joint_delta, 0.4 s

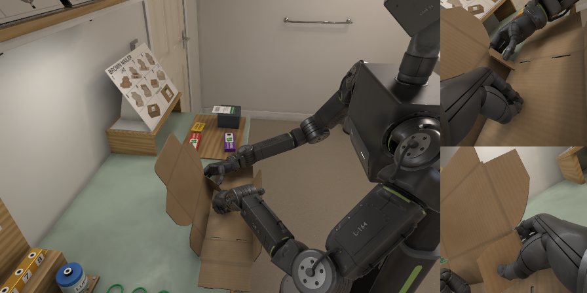R joints 14 28 -32 77 132 -20 -25, 554 -100 899, 19 96 -23, 98 -18 5, 50, tips 12 8 104, 18 70 106, 3 70 105, -11 70 102, -23 72 92. L joints 36 28 -65 95 39 -46 17, 476 -9 863, -3 -15 -99, -72 69 -9, 0, tips 12 -34 101, 19 -41 105, 3 -37 102, -10 -40 101, -23 -44 91. Torso joints 819. Base. Camera 405 684 1599, 11 -82 -56, -99 -13 -1

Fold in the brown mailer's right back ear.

R503498498497499502501496t501503501i500498500m500497500r500497500l500498500 L496499497487506507494500t499499500i499501499m498494503r499497502l500499500 B500500500
